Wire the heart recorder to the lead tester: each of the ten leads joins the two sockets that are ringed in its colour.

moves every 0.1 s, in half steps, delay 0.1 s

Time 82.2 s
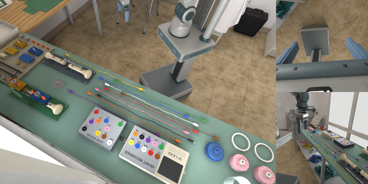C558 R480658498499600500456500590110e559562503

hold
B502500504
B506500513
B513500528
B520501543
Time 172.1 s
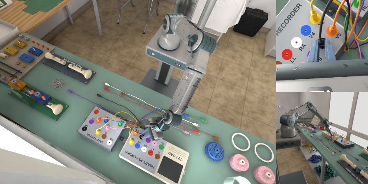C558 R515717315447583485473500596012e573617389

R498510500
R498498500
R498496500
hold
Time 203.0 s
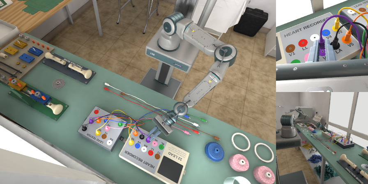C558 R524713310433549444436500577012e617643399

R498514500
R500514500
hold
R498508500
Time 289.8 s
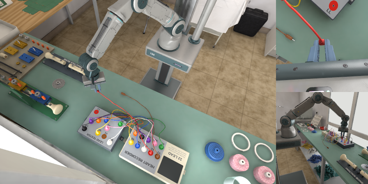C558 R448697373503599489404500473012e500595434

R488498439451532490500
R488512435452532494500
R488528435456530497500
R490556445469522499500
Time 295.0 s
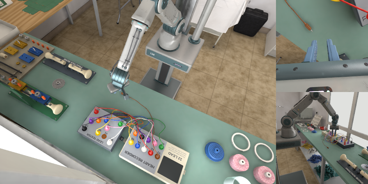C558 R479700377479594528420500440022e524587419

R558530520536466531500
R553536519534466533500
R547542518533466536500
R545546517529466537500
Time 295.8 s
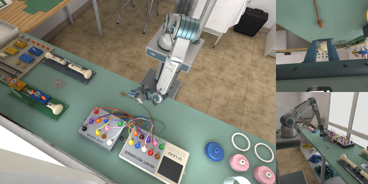C558 R496722385426556538454500411022e555608393

R492548510
R493522506
R500506500
hold
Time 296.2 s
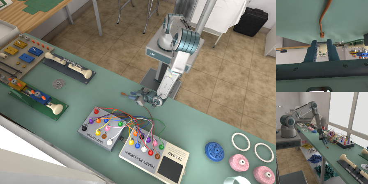C558 R495728386425554537456500410022e556614390

hold
R483502508500500500503
R469506515
R460510521
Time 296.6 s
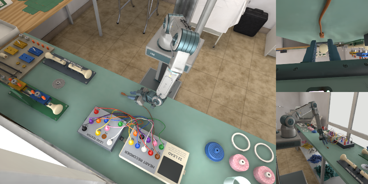C558 R493729387425554537456499410025e555614390

R461510519
R469518517
R476526513502500498500
R481526508
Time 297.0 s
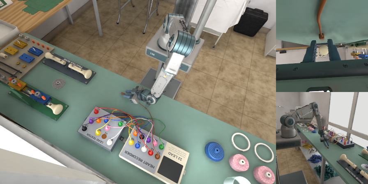C558 R486732391425554537455500410025e552617389

R487520505500500500500
R493510504
hold
R498502502500500500475
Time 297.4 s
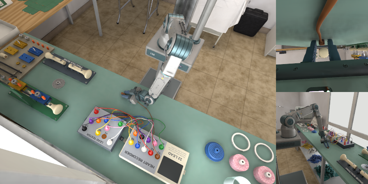C558 R484735392425554537455500410025e550620388

hold
hold
hold
hold
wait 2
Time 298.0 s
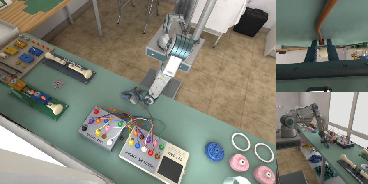C558 R484735392425554537455500411012e550620388

hold
hold
hold
hold
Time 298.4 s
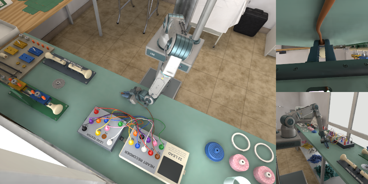C558 R484735392425554537455500411012e550620388

hold
hold
hold
hold
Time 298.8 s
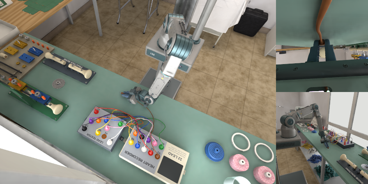C558 R484735392425554537455500411012e550620388

R498472498
R497438495499504496500
R494410481493516485500
R491406467487528476500
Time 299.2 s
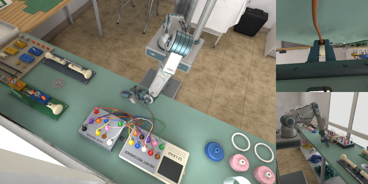C558 R483729391426555538455500411012e549614390

R486418456479538470500
R485438452474542467500
R484450446472542467500
R483458442469542470500
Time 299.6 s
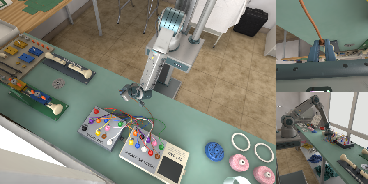C558 R481712383449574544434500425012e535598403

R482464438467544472500
R482468436464544475500
R481472434462542478500
R481474434461542482500
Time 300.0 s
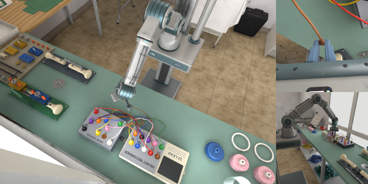C558 R477703368482593533412500452012e520597412

R479478433460542484500
R479480431459542489500
R478484429457542491500
R480486429457544493500
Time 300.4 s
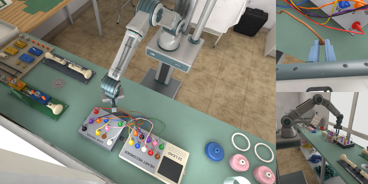C558 R472698354498600508402500481012e513598416

R478490429456544497500
R478494429457542501500
R478498427456542506500
R478504427457542510500
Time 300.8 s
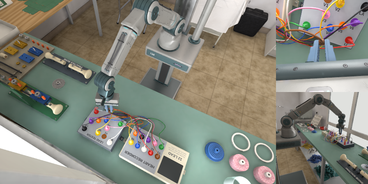C558 R468696341499598481400500508012e511598418

R476512421459542511500
R475526417462538513500
R477552423474528512500
R482576436486516509500
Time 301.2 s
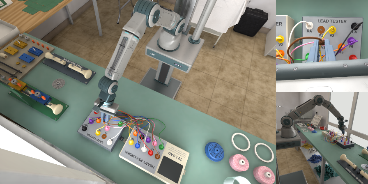C558 R462699322480587454408501540012e513604411

R491576461
R497562486
R500534500498500500500
hold
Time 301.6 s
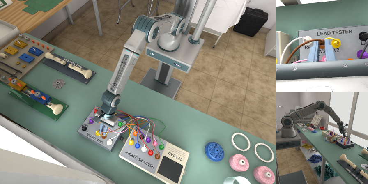C558 R460713316476584451410500544012e512614405

hold
hold
R500506500
R502512500
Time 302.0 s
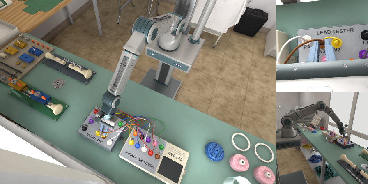C558 R460714316476584451410500544012e512614405

R502516500
R502516500
R500516500
R500514500
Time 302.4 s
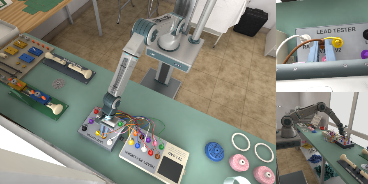C558 R461717315476584451410500544012e511616405

R500512500
hold
R500510500502500500500
hold
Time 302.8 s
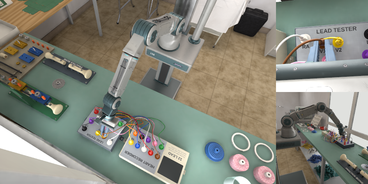C558 R461718315476584451410500544012e511616404

R500504500
R500494500
R500482500
R498464500
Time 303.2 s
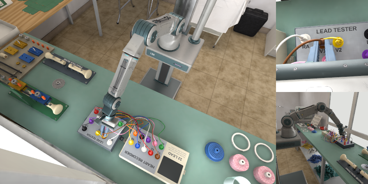C558 R461718315476584451410500544012e511616404

R498448500
R497440503
R496430501
R496430501
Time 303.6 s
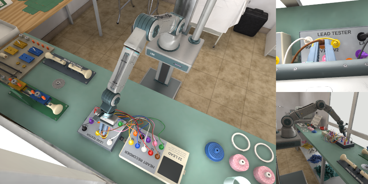C558 R460704316476584451410500544012e513608407

R500438500
R503456497
R507470496
R505486497
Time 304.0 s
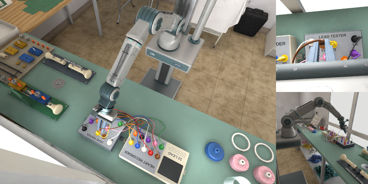C558 R461694315476584451410500544012e516603409

hold
hold
hold
R493504489
R487510478
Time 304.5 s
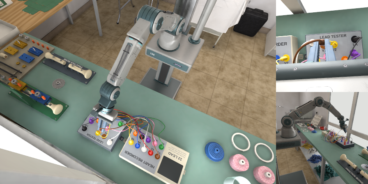C558 R461694315476584451410500544012e516604409

R486526474
R489542480
R493554489
R497560497
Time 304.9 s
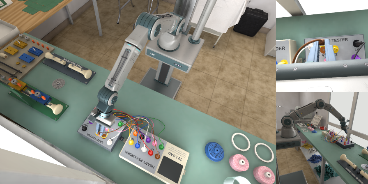C558 R458699311476584451410500544012e514610406

R501554504
R505542511
R508530517
R511524520
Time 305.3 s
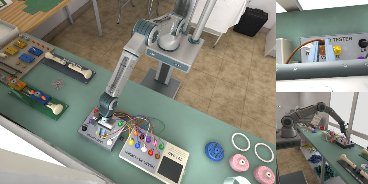C558 R458710311476584451410500544012e512616404

R511518520
R508512517
R505506511
hold
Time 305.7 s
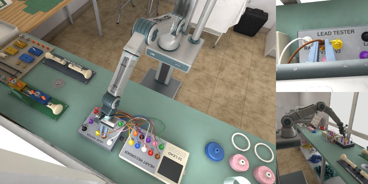C558 R461714315476584451410500544012e512614405

hold
hold
R500510498
R498520498
R498522500
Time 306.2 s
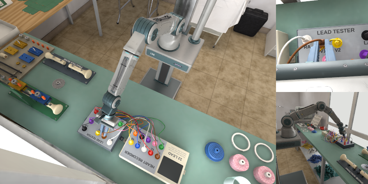C558 R461715315476584451410500544012e511615405

R500516500
R500516500
hold
hold
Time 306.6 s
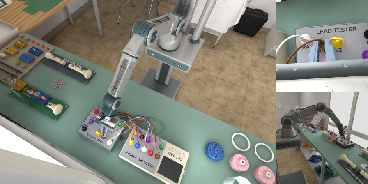C558 R461718315476584451410500544012e511616404

R500512500
R500522500
R500528500
R500532498
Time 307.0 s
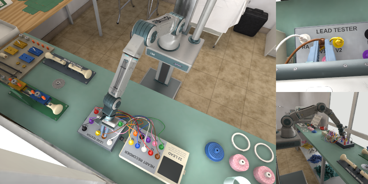C558 R461719315475583450410500544012e511617404

R500532498
R500522500
R498512498
R498500498
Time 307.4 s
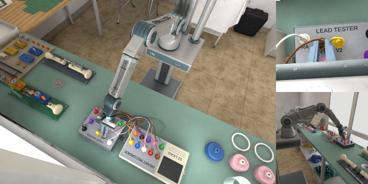C558 R461720315475583450410500544012e511618404

R500498498
hold
hold
R498498500500500500510
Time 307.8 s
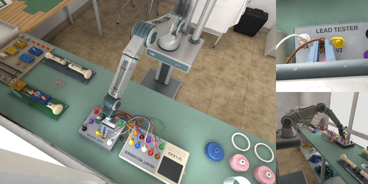C558 R461720315476584451410500544012e511617404

hold
hold
R500500500
R503486505
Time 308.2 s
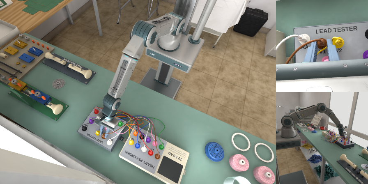C558 R460719315476584451410500544022e511617404

R509460514
R515430529502500500500
R520406545507500496500
R527398556517500492500
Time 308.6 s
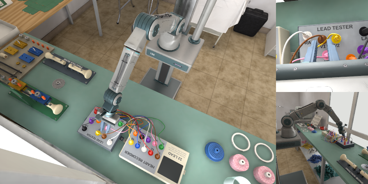C558 R463706321477585453410500544022e514605409

R533400566524500488500
R539408575529500485540
R543418585531500483540
R542426587529500485540
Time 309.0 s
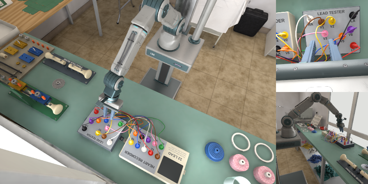C558 R470689334484593467410500544045e520592416

R540432579528500488540
R534442562522500489540
R522454544513500493512
R512470526
